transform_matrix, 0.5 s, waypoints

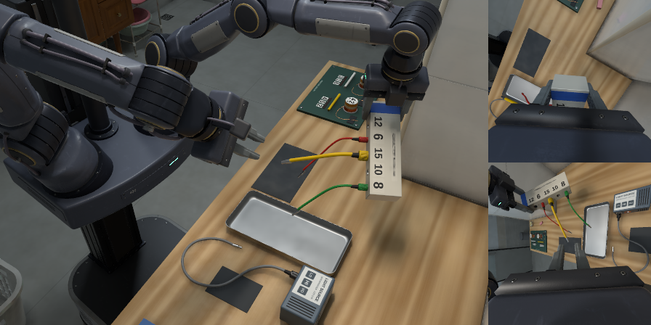R 500 -18 309, 23 66 -72, 22 -75 -62, 20. L 617 270 264, -13 21 -97, 85 53 0, 60. Camera 844 -482 815, -45 57 -69, 78 62 0
right matrix: 0.949 0.217 0.231 0.500 0.013 -0.755 0.656 -0.018 0.316 -0.619 -0.719 0.309; gripper: 0.020
left matrix: -0.515 0.848 -0.127 0.617 0.822 0.530 0.207 0.270 0.243 0.001 -0.970 0.264; gripper: 0.060

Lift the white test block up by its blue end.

right matrix: 0.903 0.331 0.272 0.527 -0.045 -0.558 0.829 0.092 0.426 -0.761 -0.489 0.289
left matrix: -0.605 0.779 -0.166 0.569 0.753 0.628 0.198 0.260 0.259 -0.006 -0.966 0.302; gripper: 0.050
